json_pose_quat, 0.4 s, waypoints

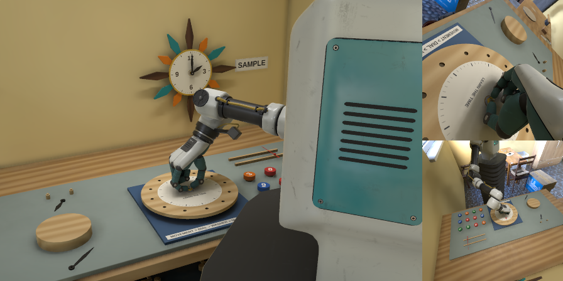R 426 -475 41, -1 -1 -100, 59 81 -2, 1, tips 18 34 106, 19 57 108, 6 43 69, -10 40 61, -22 40 56. Base. Camera -18 464 590, 35 -86 -37, -93 -37 0
{"arm": {"position": [0.426, -0.475, 0.041], "rotation": [0.002, -0.311, -0.950, 0.008], "gripper": 0.001, "thumb": [0.018, 0.034, 0.106], "index": [0.019, 0.057, 0.108], "middle": [0.006, 0.043, 0.069], "ring": [-0.010, 0.040, 0.061], "little": [-0.022, 0.040, 0.056]}, "base": [0.000, 0.000, 0.000]}

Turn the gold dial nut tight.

{"arm": {"position": [0.423, -0.476, 0.039], "rotation": [0.004, -0.608, -0.794, 0.006], "gripper": 0.000, "thumb": [0.019, 0.041, 0.102], "index": [0.020, 0.049, 0.103], "middle": [0.006, 0.045, 0.065], "ring": [-0.010, 0.042, 0.058], "little": [-0.021, 0.040, 0.053]}}
